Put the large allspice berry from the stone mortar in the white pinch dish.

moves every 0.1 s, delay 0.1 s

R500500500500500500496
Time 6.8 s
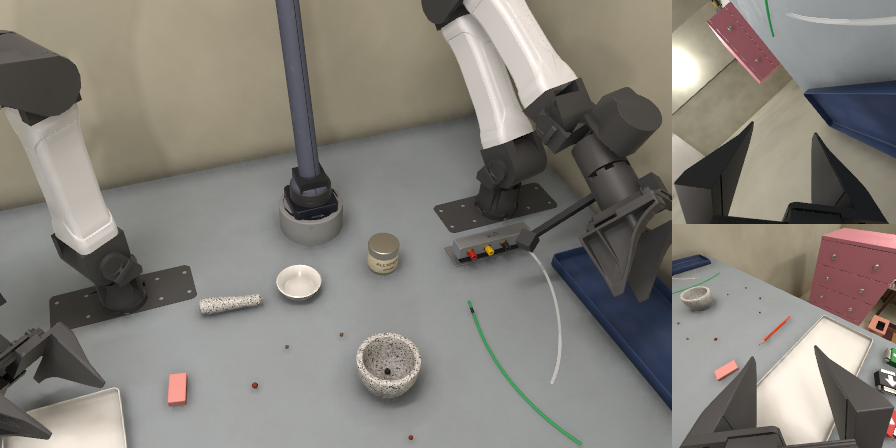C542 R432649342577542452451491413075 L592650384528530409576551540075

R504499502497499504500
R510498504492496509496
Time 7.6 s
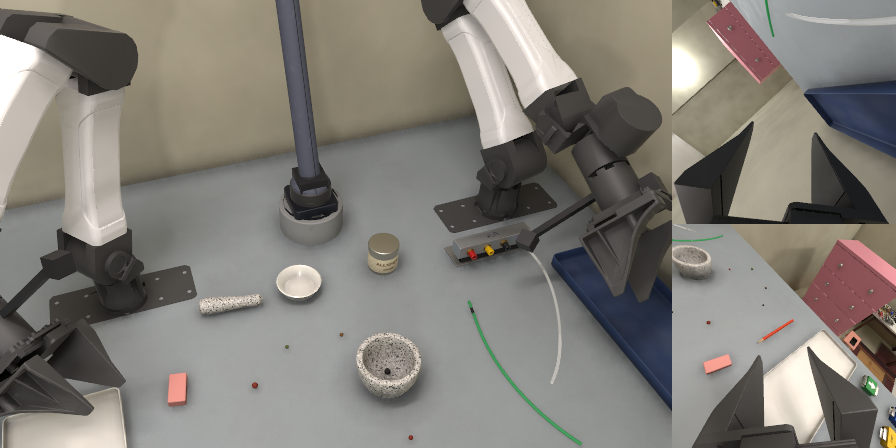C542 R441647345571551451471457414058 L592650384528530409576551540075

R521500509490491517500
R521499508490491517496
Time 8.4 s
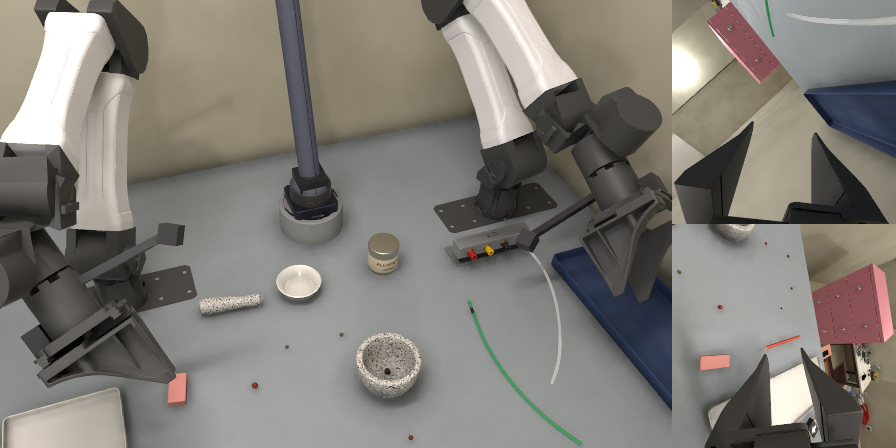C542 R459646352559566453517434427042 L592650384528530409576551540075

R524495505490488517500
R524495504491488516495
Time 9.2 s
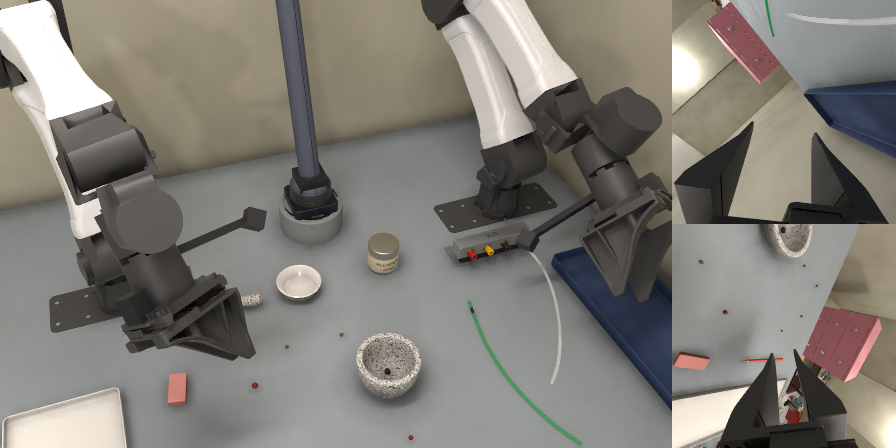C542 R479646358546577456565437458025 L592650384528530409576551540075

R529498508488485510500
R530498508488484511496
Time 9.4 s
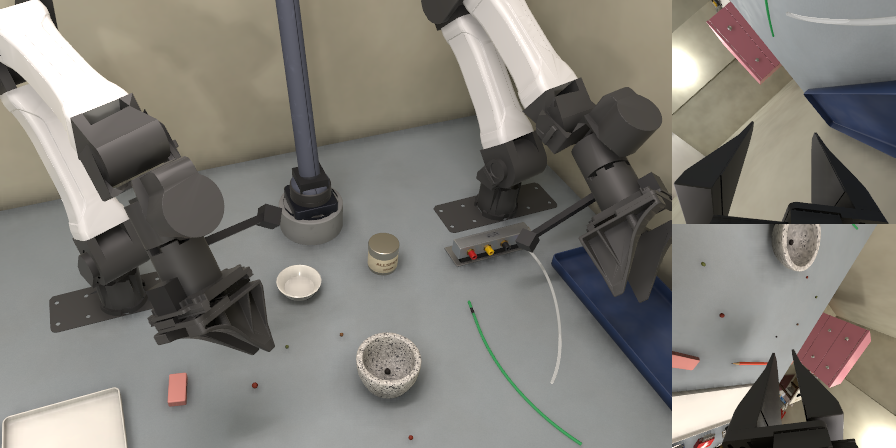C542 R484646360544577455573440469021 L592650384528530409576551540075

R531499508488484511500
R531500508488484511500
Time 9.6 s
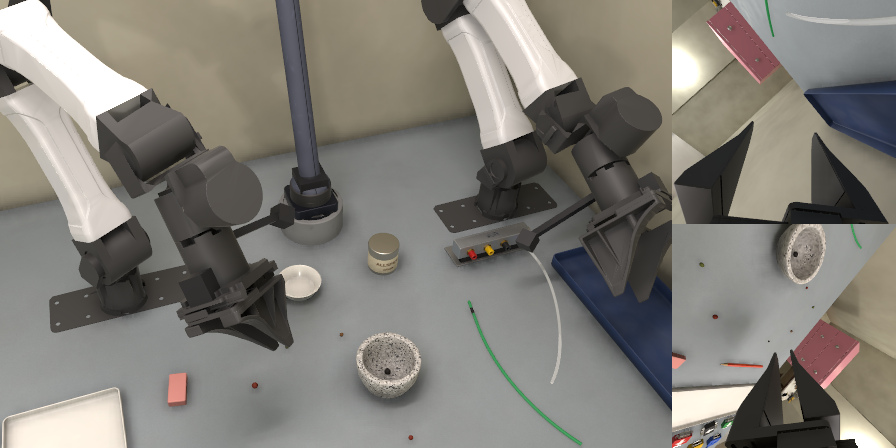C542 R489646362543577454581444481017 L592650384528530409576551540075

R530501508489484511500
R529501507491484511500
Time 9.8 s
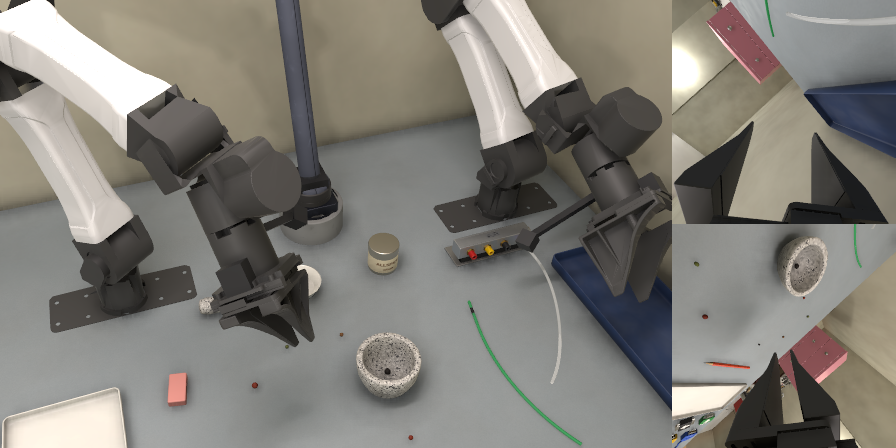C542 R495647364542577453586450494017 L592650384528530409576551540075

R528502507492484512500
R526503508494485514500
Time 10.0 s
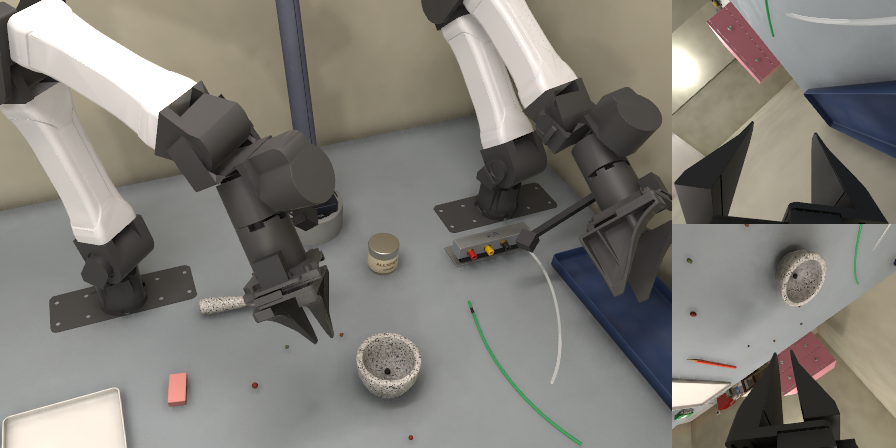C542 R500647365541578453590456506017 L592650384528530409576551540075

R524505509496485515500
R523506508498485516500
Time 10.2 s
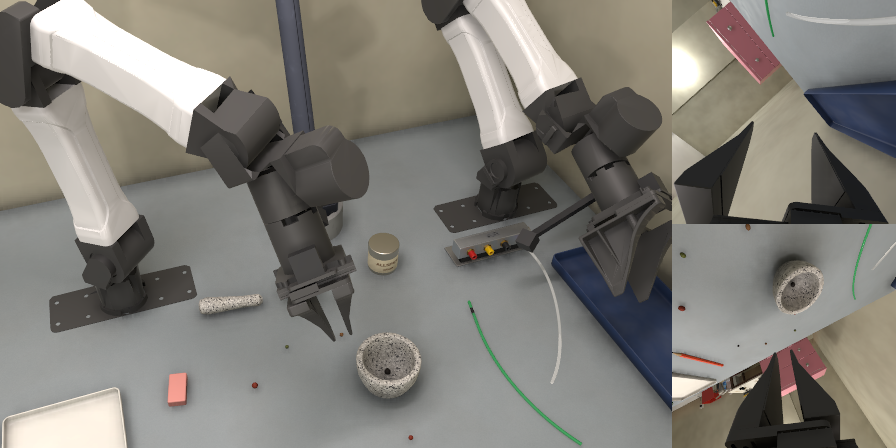C542 R505648367539580454592465516017 L592650384528530409576551540075

R521508507499484516500
R519509506500484516500
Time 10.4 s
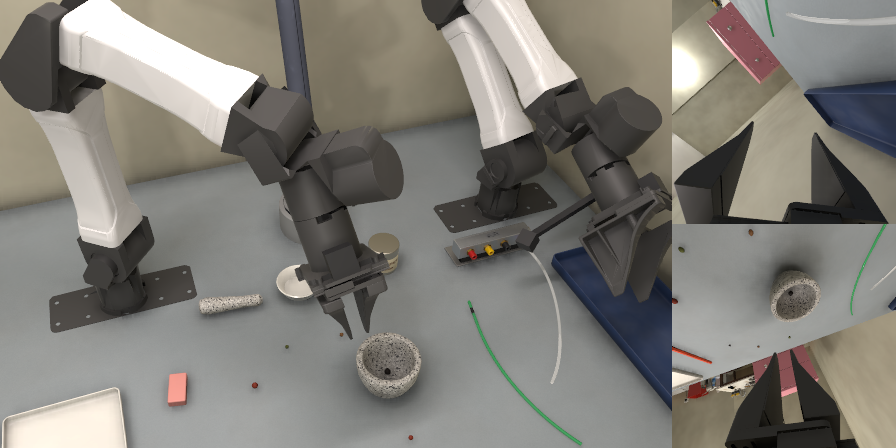C542 R510649368535583457593475526017 L592650384528530409576551540075

R516511506502484516500
R516513507503484515500
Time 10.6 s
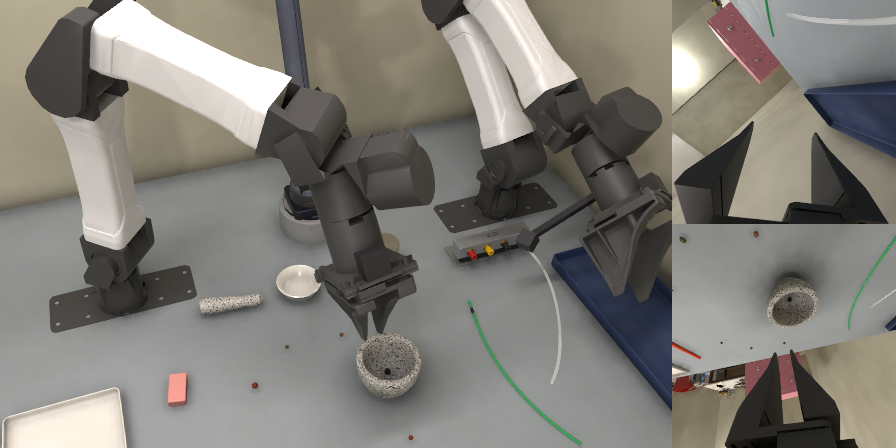C542 R513651369530587461592484536017 L592650384528530409576551540075

R514515507504483515500
R511515507504483514500
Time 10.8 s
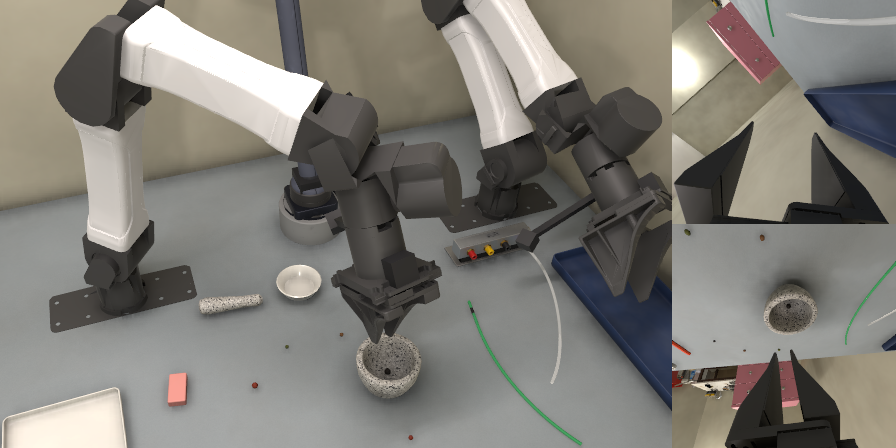C542 R516653370525590465589492545017 L592650384528530409576551540075

R507512505503487510500
R504506503502493505500
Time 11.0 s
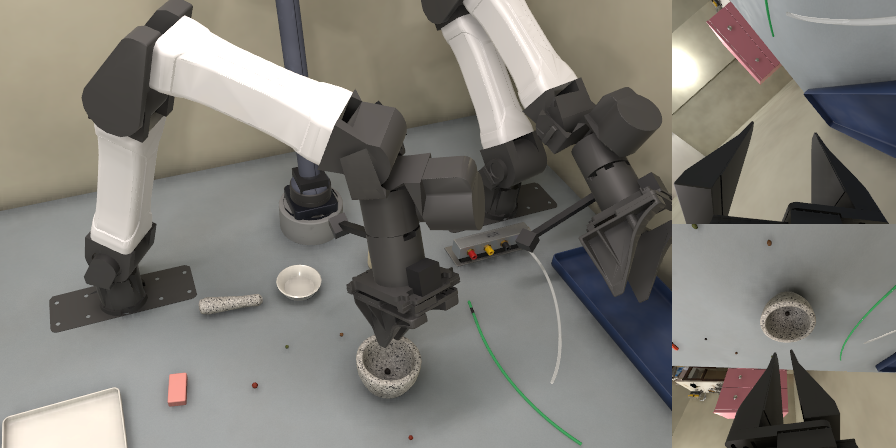C542 R518656371521593470584498554017 L592650384528530409576551540075

hold
hold
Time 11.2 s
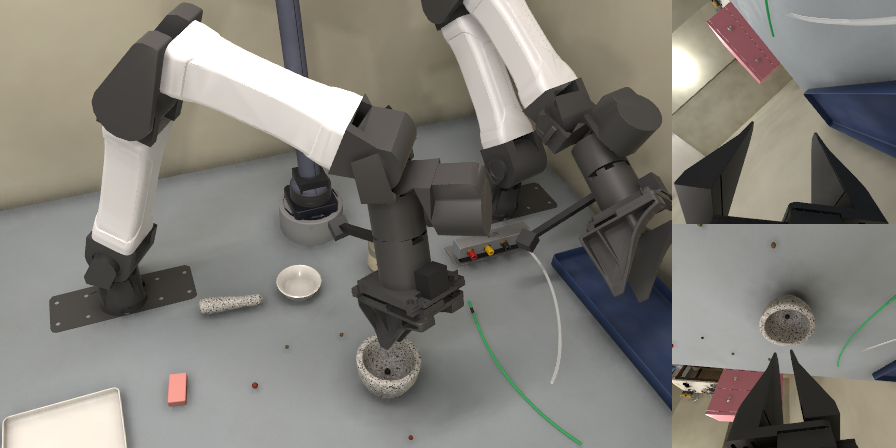C542 R518657371520594471583500556017 L592650384528530409576551540075

R502504502
R503513502501498501500
R504524501
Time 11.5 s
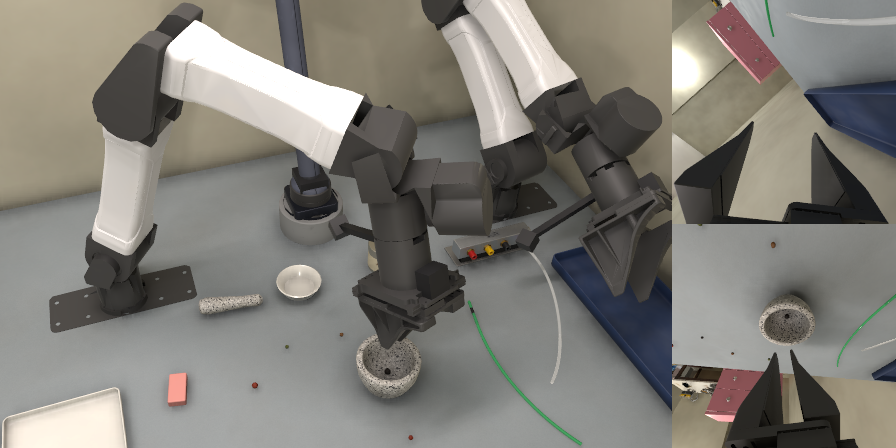C542 R518657371520594471583500556017 L592650384528530409576551540075

R503532501501498502500
R501533502
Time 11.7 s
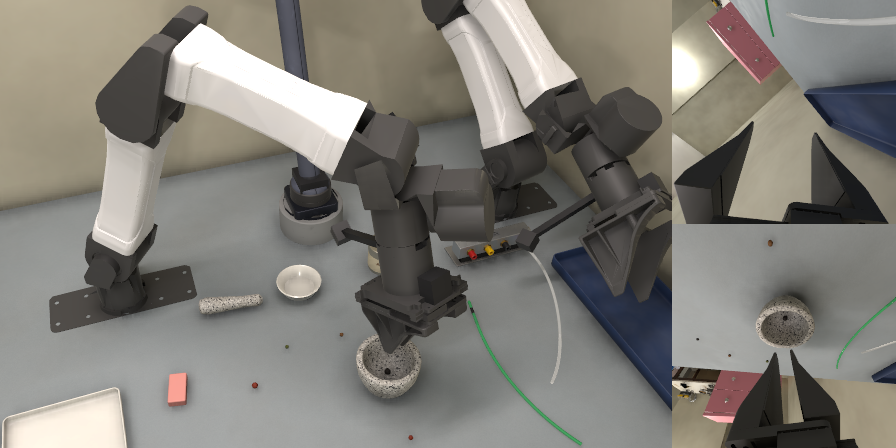C542 R519660371520594471582500557017 L592650384528530409576551540075

R500530502
R499526502
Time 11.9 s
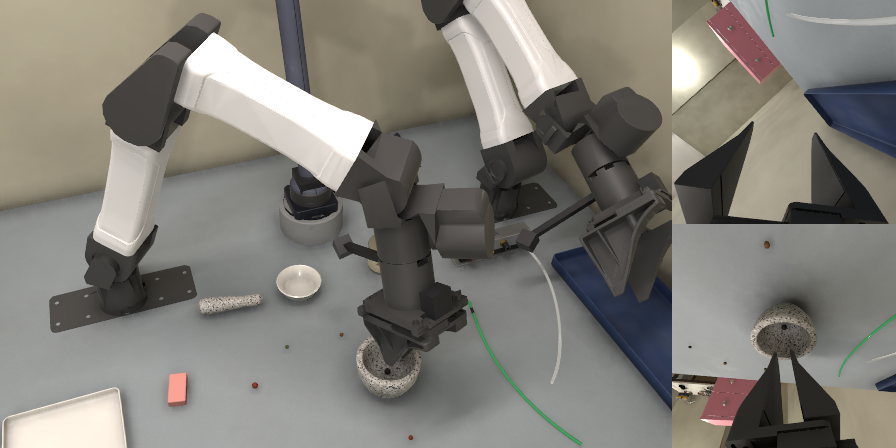C542 R520666371519594471582500557017 L592650384528530409576551540075

R499523502501499501500
R499520502
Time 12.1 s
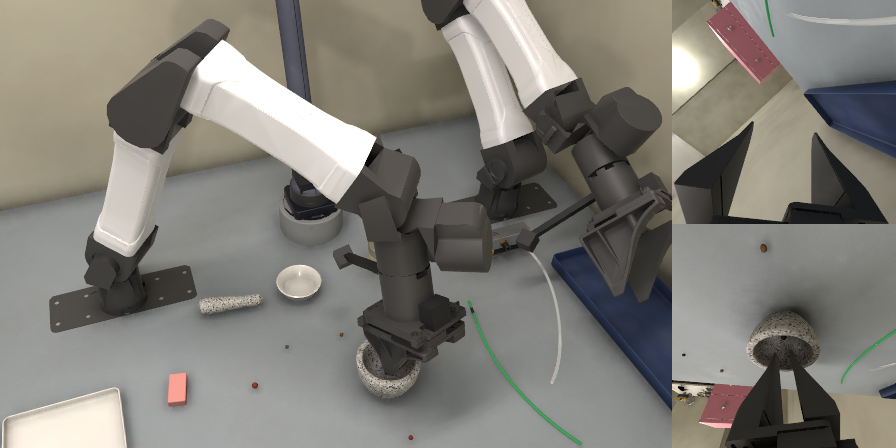C542 R520670371519594471582500557017 L592650384528530409576551540075

R498517503
R498513504
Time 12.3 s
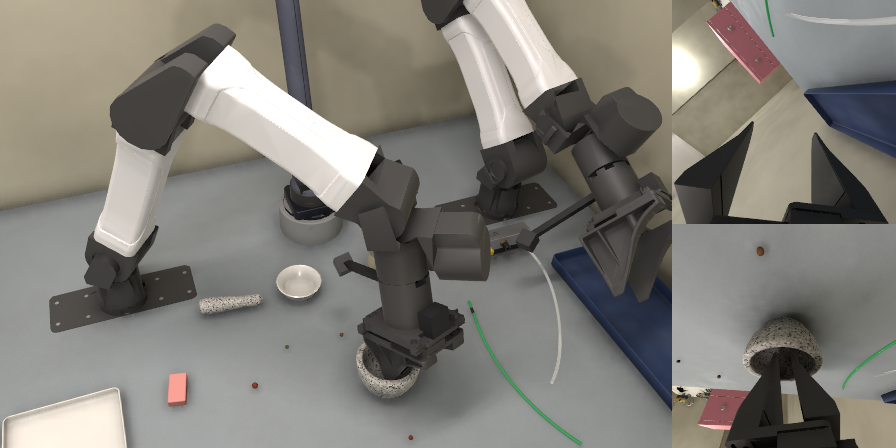C542 R520673371520594472582500557017 L592650384528530409576551540075

R498512503
hold
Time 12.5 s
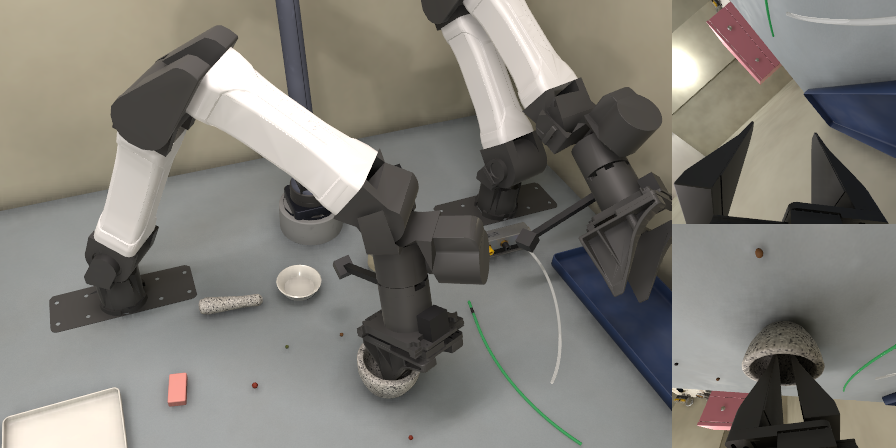C542 R520674371520594471582500557017 L592650384528530409576551540075

hold
hold
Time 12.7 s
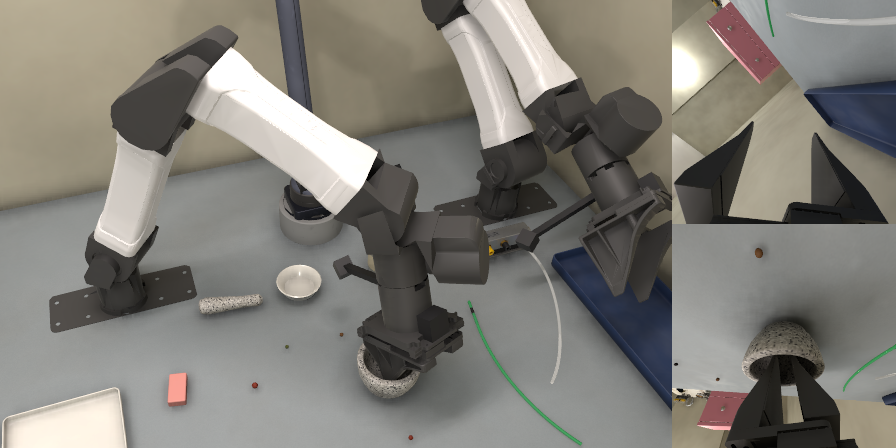C542 R520674371520594471582500557017 L592650384528530409576551540075

R497503503501500501500
R497497504501500500500
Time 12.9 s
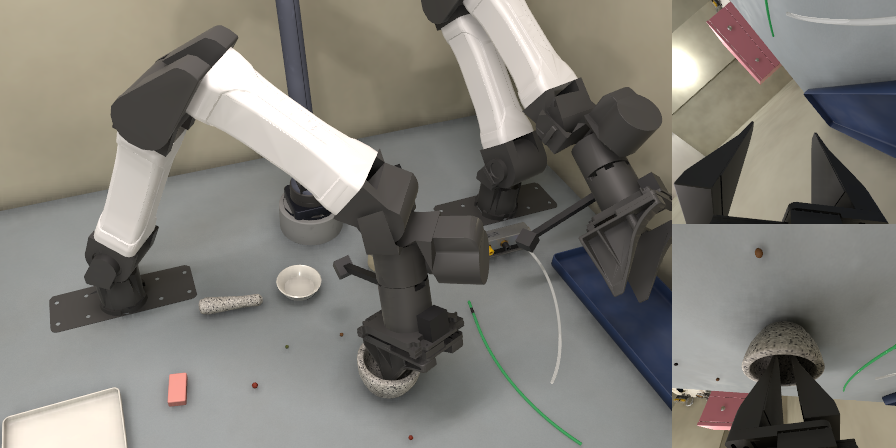C542 R520674371520594471582500557017 L592650384528530409576551540075

R498497505500500499500
R499499505
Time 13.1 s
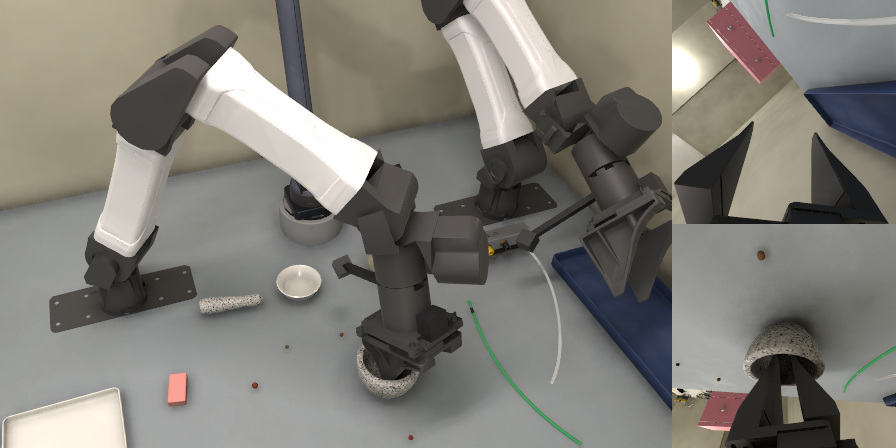C542 R520673371519594472582500557017 L592650384528530409576551540075

R500503505500500499500
R499508505501500501500
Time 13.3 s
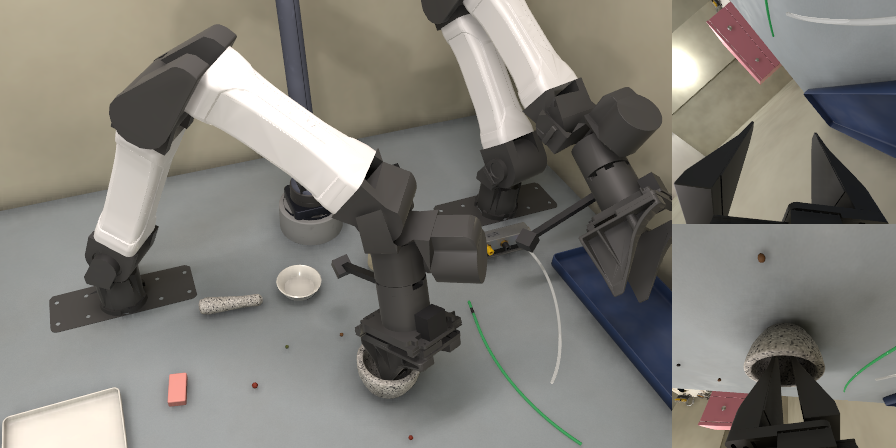C542 R519673371520594471582500557017 L592650384528530409576551540075

R499509505
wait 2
R499509505501500501497
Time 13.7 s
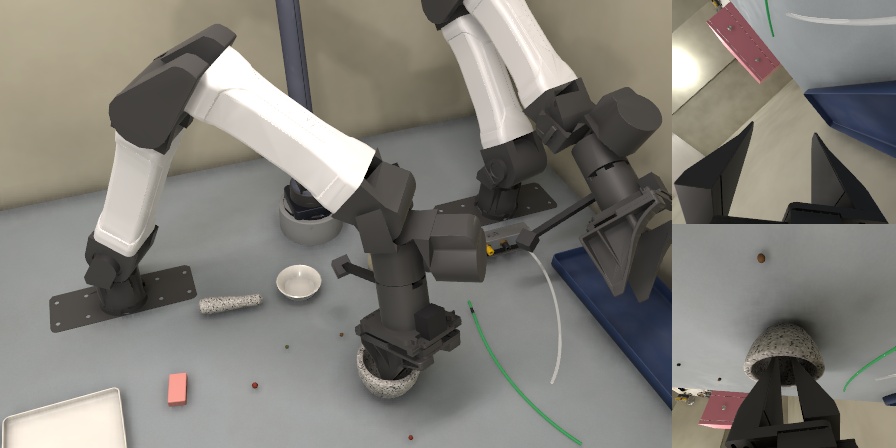C542 R519674371520594471582500557017 L592650384528530409576551540075

hold
hold
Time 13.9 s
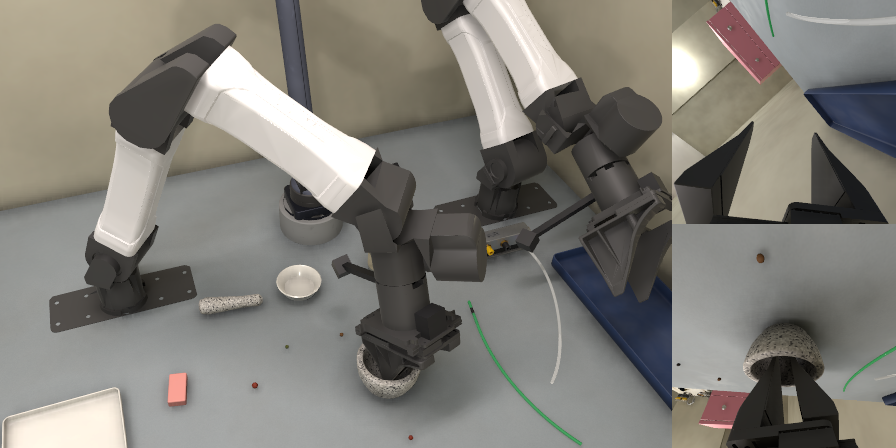C542 R520674372520593470582500557014 L592650384528530409576551540075

R497509504502500501497
hold
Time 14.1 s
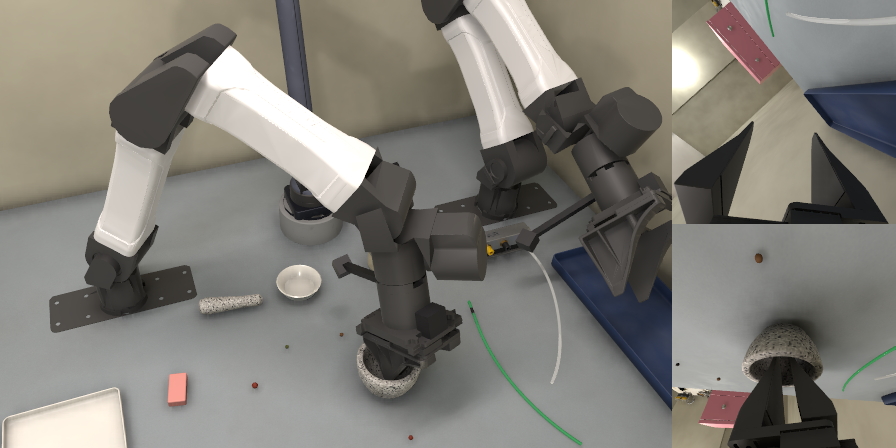C542 R520674372520593470582500557011 L592650384528530409576551540075

R497509504502500502497
hold
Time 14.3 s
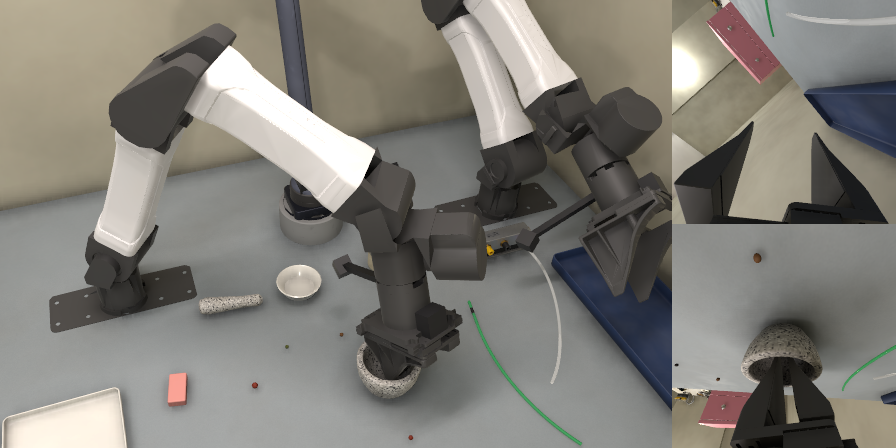C542 R520674372521593471582499557007 L592650384528530409576551540075

R496509504501500502500
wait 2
R499493503501500500500
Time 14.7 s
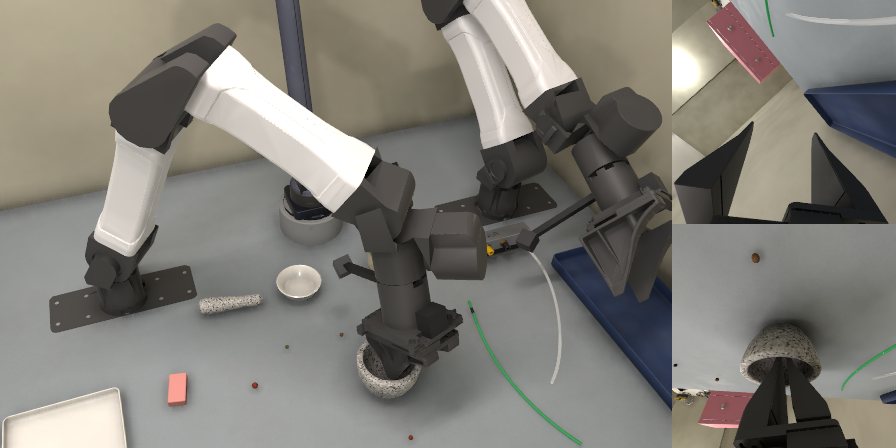C542 R520674372521593470582500557007 L592650384528530409576551540075

R501476502500500499500
R499462504498499497500
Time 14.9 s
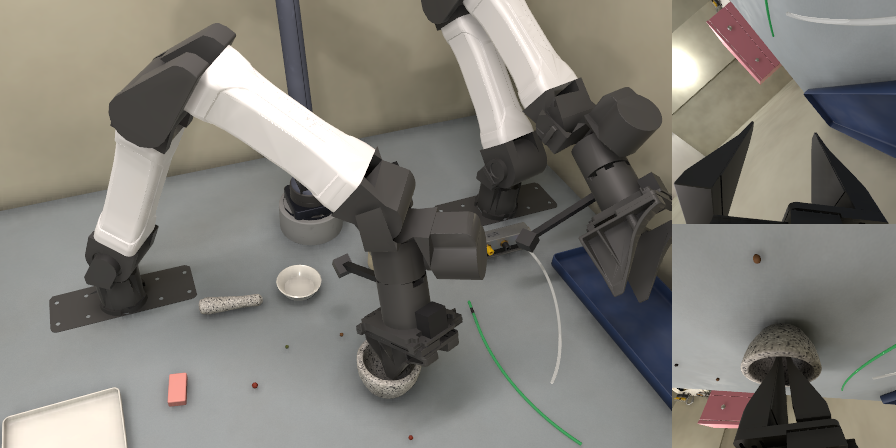C542 R520673372520593471582500557007 L592650384528530409576551540075

R499454506494497494500
R494457511491493491500
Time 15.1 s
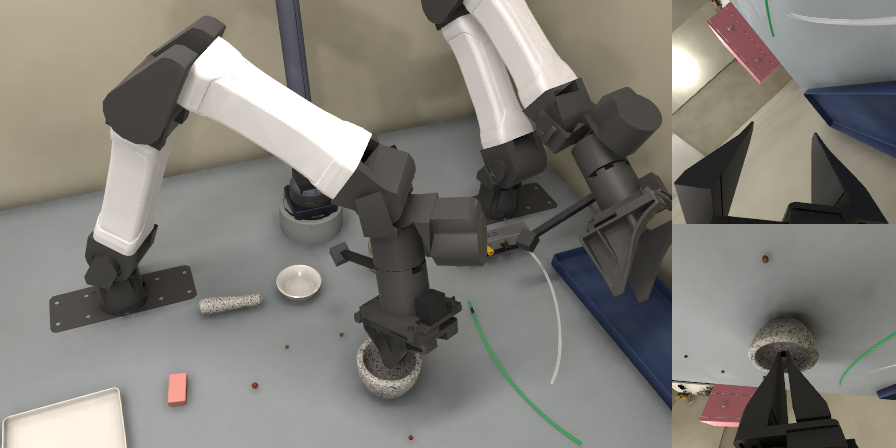C542 R519667373521593470582500558007 L592650384528530409576551540075

R489467515488490489500
R482480519488487490500
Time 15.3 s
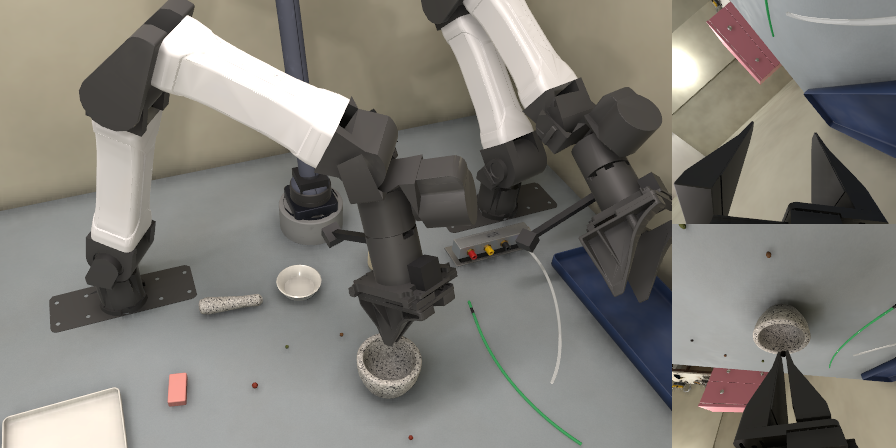C542 R518658375529589465578499562007 L592650384528530409576551540075

R478487522489486491500
R477490525491484491500
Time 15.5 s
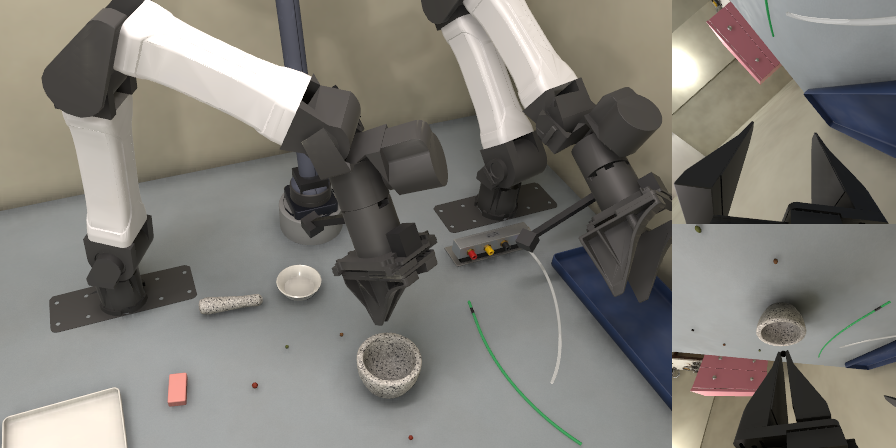C542 R515655379538584462572499569007 L592650384528530409576551540075

R475492529492483492500
R473496534495481494500
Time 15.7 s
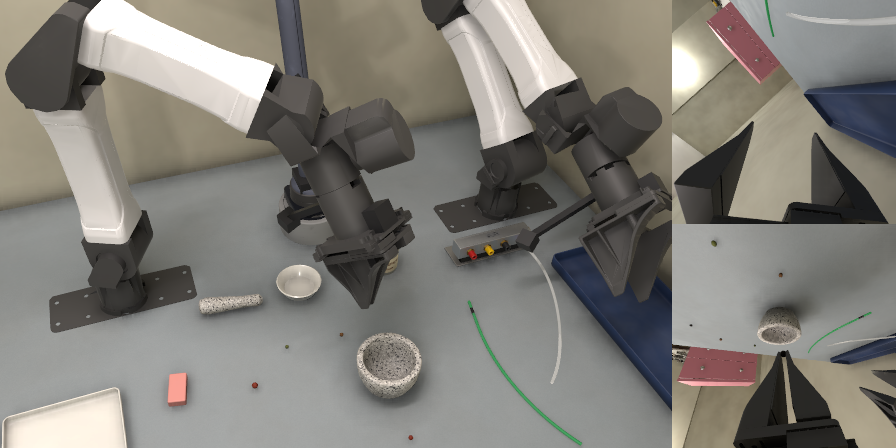C542 R510653385547580462564499577007 L592650384528530409576551540075

R470501537497480497500
R466508539499479501500
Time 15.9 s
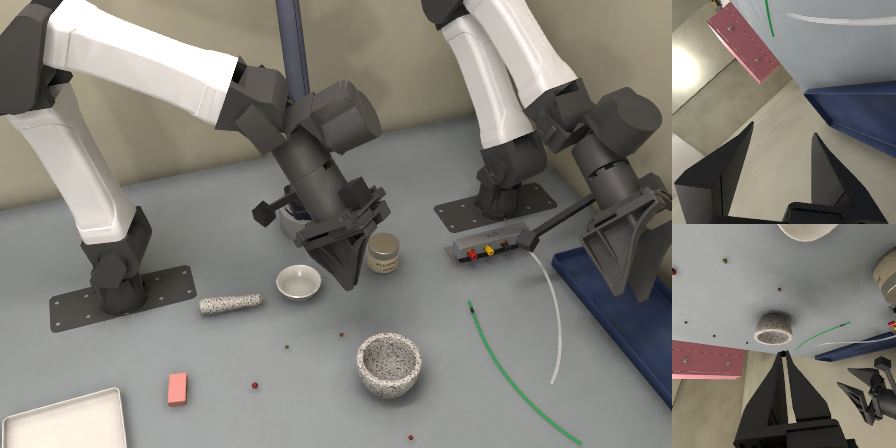C542 R505652392554577466554499584007 L592650384528530409576551540075

R465514538500480504500
R468521535502483505500
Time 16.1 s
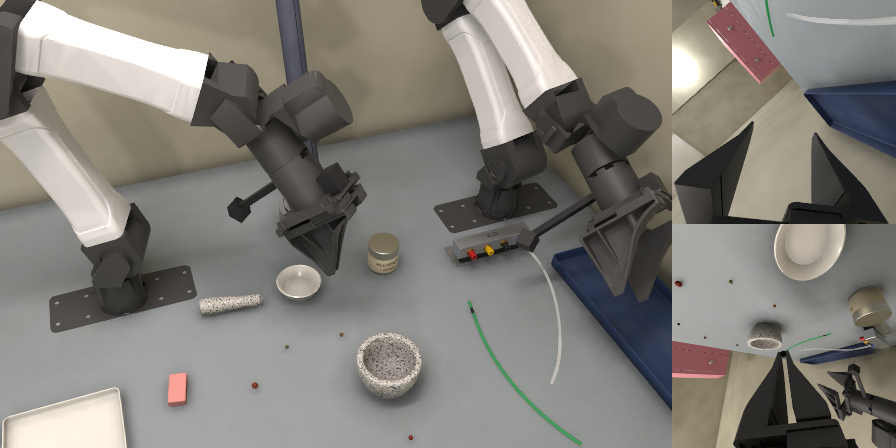C542 R499654400558577473542500591007 L592650384528530409576551540075

R476524529502488504500
R483525520501493503500
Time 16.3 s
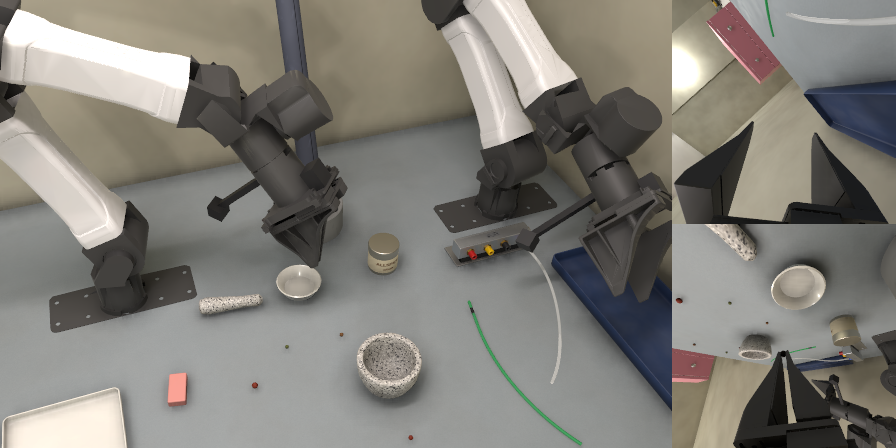C542 R493658406558579480533500594007 L592650384528530409576551540075

R490522512500496502500
R495514505500499501500
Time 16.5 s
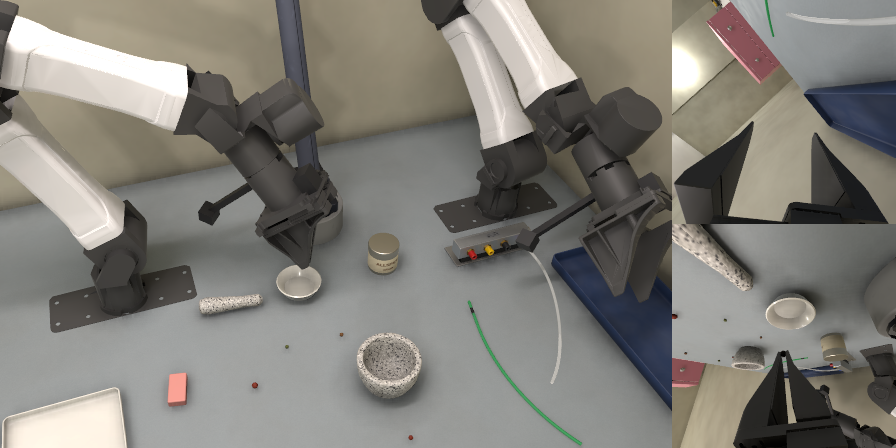C542 R490663409556581483529500596007 L592650384528530409576551540075

R498507502
hold
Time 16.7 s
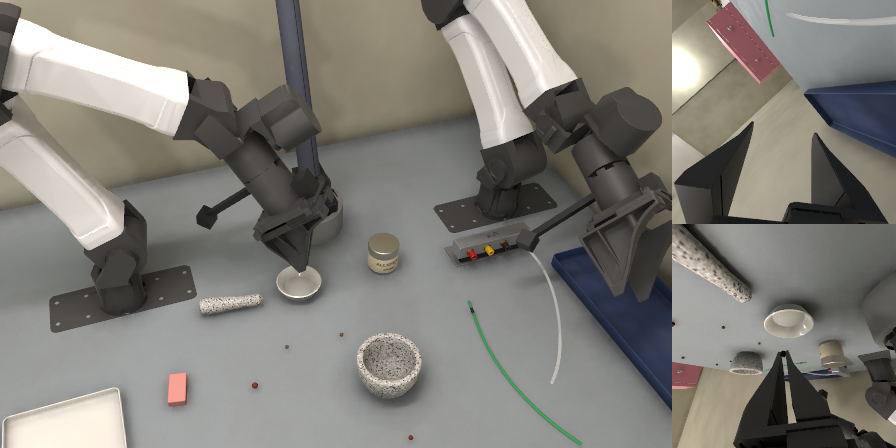C542 R490664410556581484528500596007 L592650384528530409576551540075

hold
R497512502
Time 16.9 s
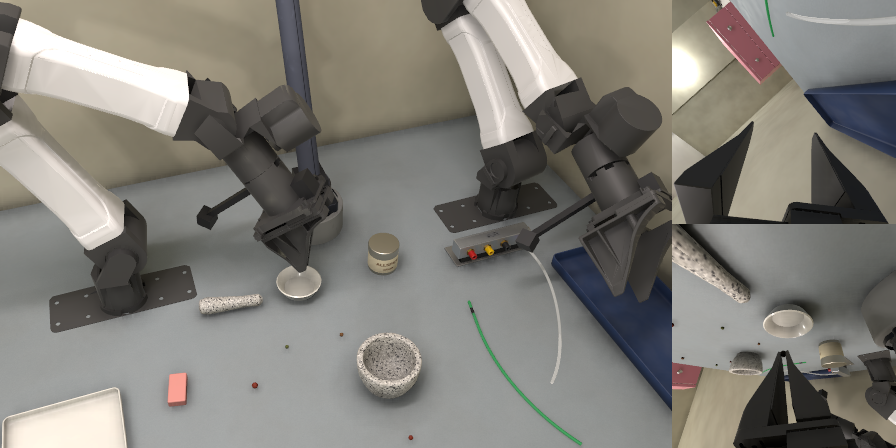C542 R490665410557581484528500596007 L592650384528530409576551540075

R495520505
R495524505
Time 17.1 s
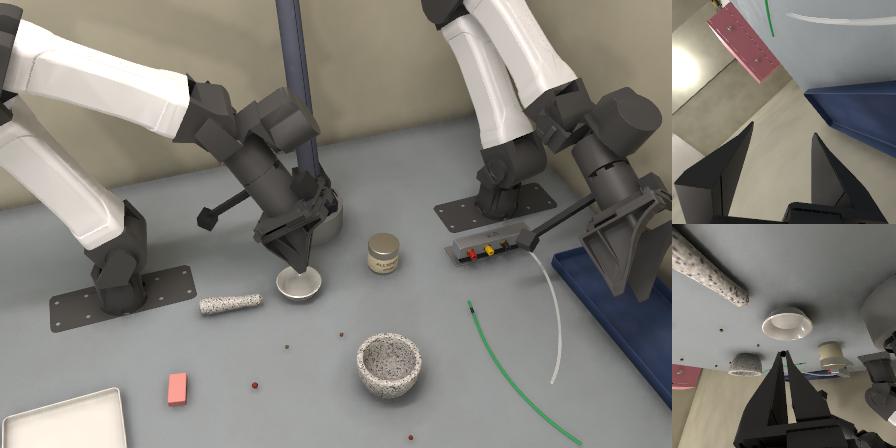C542 R489667411557581484528500596007 L592650384528530409576551540075

R497521504
R499518502
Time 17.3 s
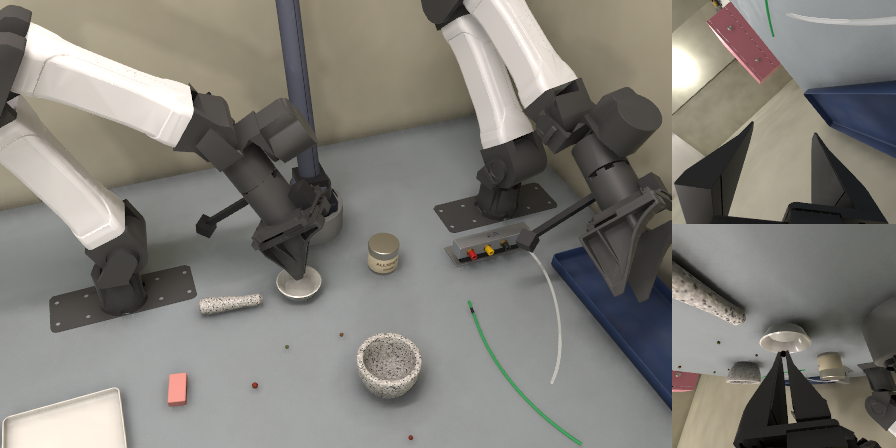C542 R489671412556581484528500596007 L592650384528530409576551540075

R499516501
R499513500499500501500
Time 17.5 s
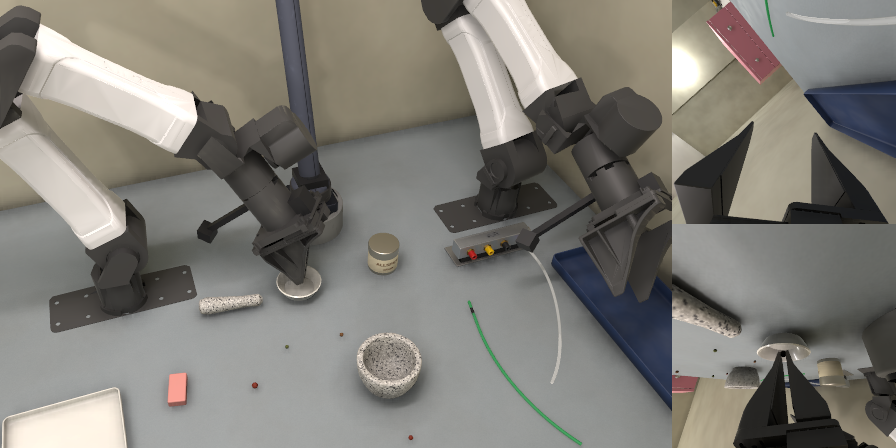C542 R489674413557581484528500596007 L592650384528530409576551540075

R499510500
R499507499
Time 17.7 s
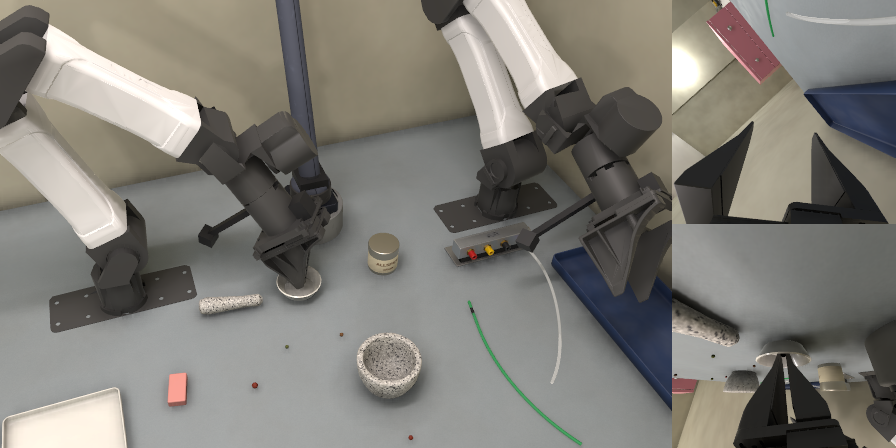C542 R489675413557581484528500596007 L592650384528530409576551540075

hold
hold
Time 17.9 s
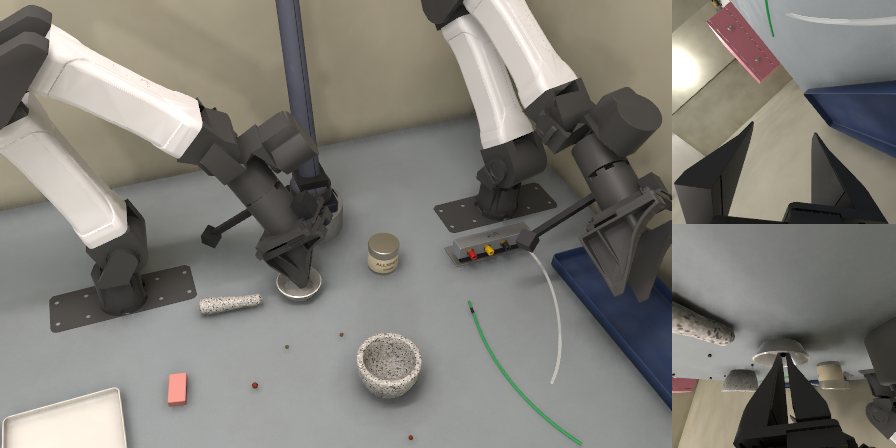C542 R490675413558580484528499596007 L592650384528530409576551540075

R494507499
R494507499499500503508
hold
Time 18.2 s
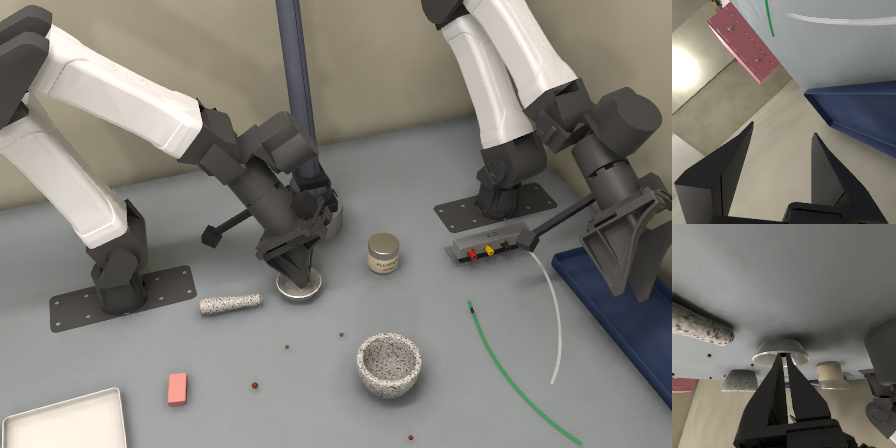C542 R490675413558580484528499596007 L592650384528530409576551540075

R494508499500500503500
hold
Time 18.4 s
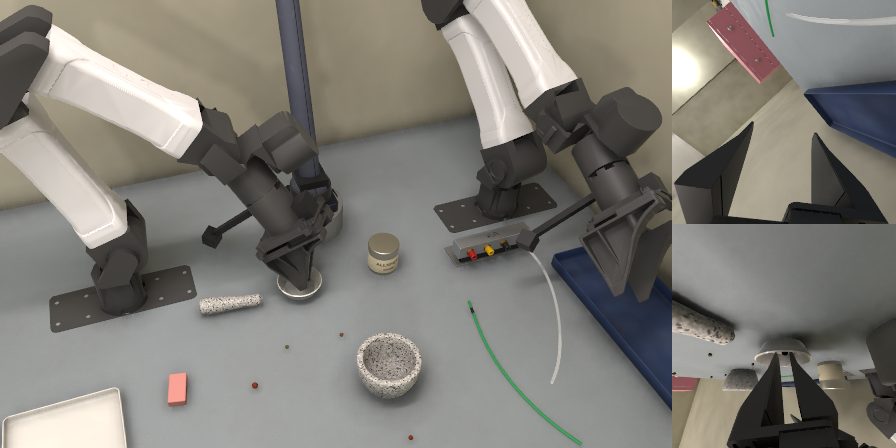C542 R490675413558580483528500596015 L592650384528530409576551540075

R494505500
R496493501500499501500
R498479500501500500525
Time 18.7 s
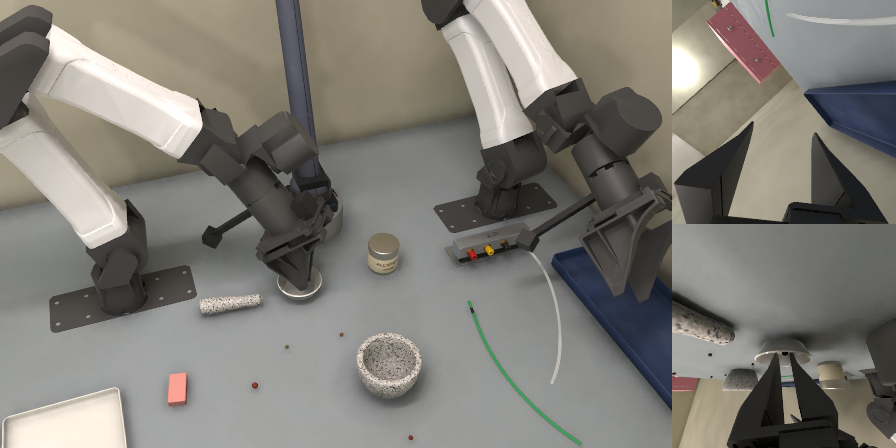C542 R490675413558580483528500596015 L592650384528530409576551540075

R498464498501500498500
R497454496501499496540
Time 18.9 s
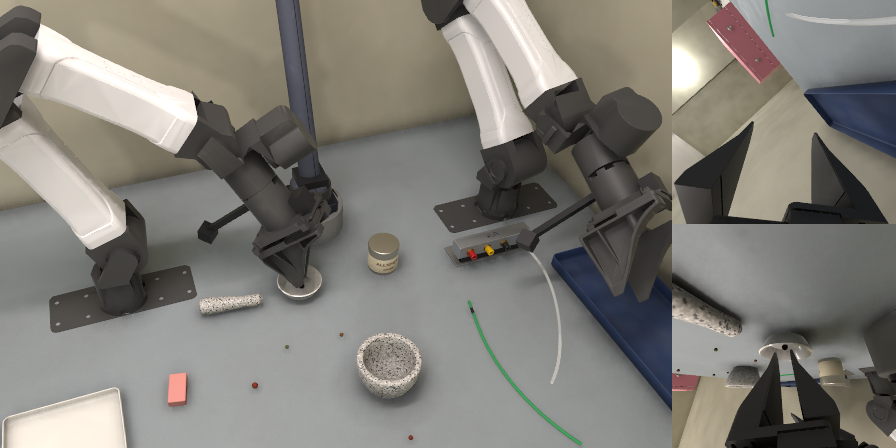C542 R489671412557580483529500596028 L592650384528530409576551540075

R490452489500499495531
R484455483499500495518
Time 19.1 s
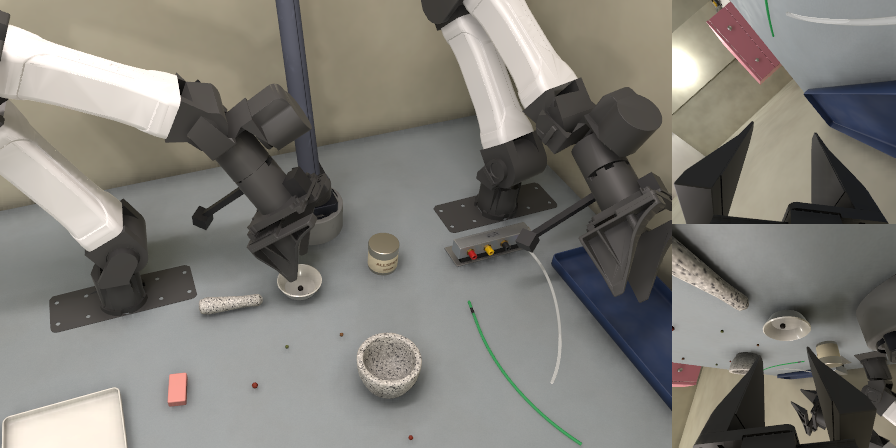C542 R488663411559579484528499596067 L592650384528530409576551540075

R482464482
R484473485500500498500
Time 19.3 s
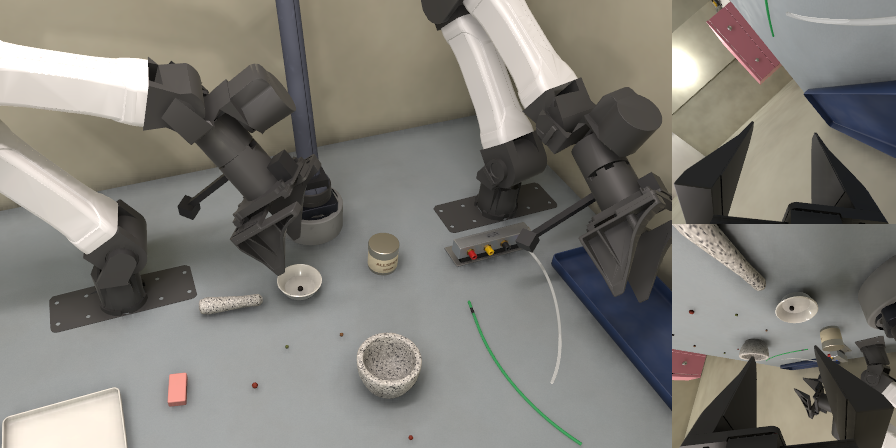C542 R484655407562577482528499596075 L592650384528530409576551540075

R490484491
hold
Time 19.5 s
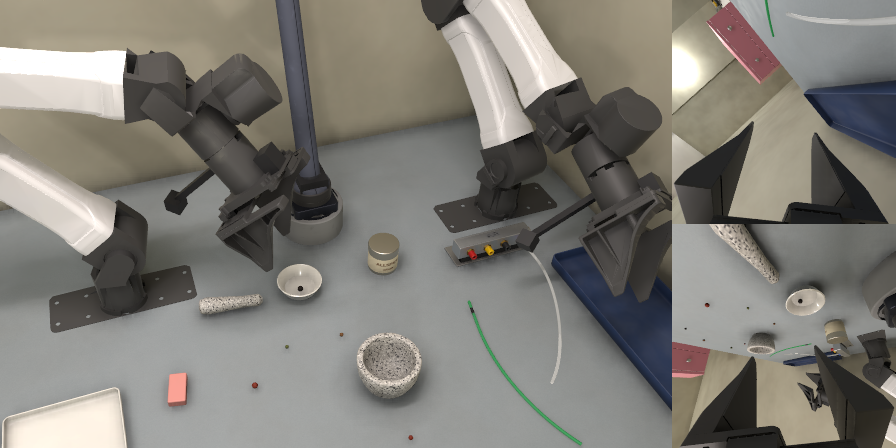C542 R481651405562576482529499596075 L592650384528530409576551540075

hold
R500496500
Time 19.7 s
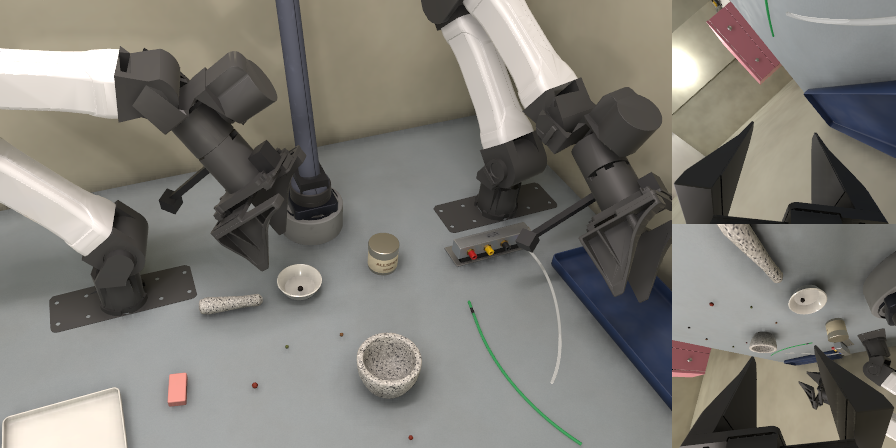C542 R481650404562576482528499596075 L592650384528530409576551540075

hold
hold
